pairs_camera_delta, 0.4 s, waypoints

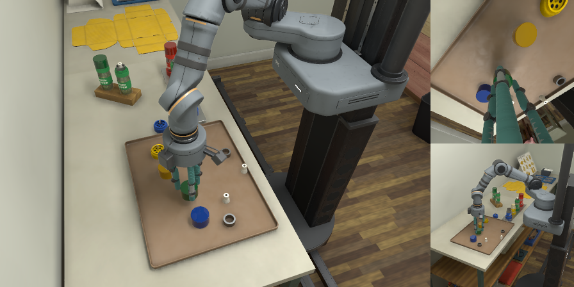R -71 117 883, -1 70 72, -31 -68 66, 46. Base. Camera 766, 0 -70 -71

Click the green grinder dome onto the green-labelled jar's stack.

position x=-20 y=-145 z=+52 rotation rx=+0.2 ry=+0.2 rz=+0.0 grip=-9 | base forward=+0 left=+0 turn_left=+0.0
